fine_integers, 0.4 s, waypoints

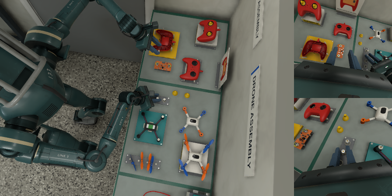R 546 140 33, 62 36 -70, 50 -86 1, 19. L 511 330 192, 62 -1 -78, -1 -100 0, 35. Base. Camera 576 -263 1253, -6 31 -95, 98 18 -1
54579,13993,3349,-26319,-7152,-11102,1883,51098,32980,19238,29635,-173,10344,3502,0,0,0

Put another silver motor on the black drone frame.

54448,13867,3800,-26320,-7154,-11102,894,51098,32979,19237,29635,-173,10344,3502,-1,24,0
